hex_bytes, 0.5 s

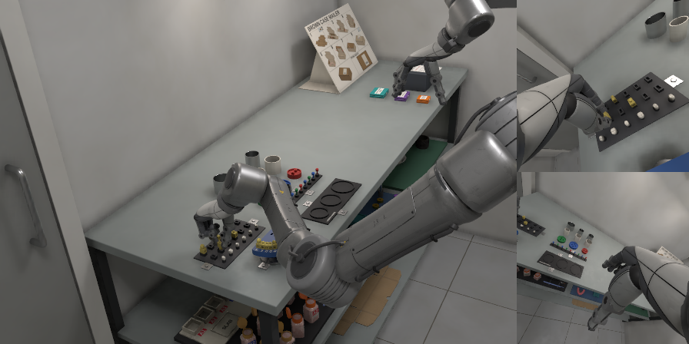R 358 535 1306, 0 100 0, -72 0 70, 104, tips 9 -10 133, 25 112 135, 7 113 135, -11 113 131. L -160 807 1122, 0 100 0, 85 0 -53, 1, tips 16 -38 134, 17 -63 136, 7 -47 74, -11 -43 65. Base. Camera 843, -4 48 88, 100 8 0

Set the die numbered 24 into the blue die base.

80080080080080080000080080080080080080080080080080080080087C8FE58A81080C4CAFF88008008008008008008017F07CD8007E57CF800800800
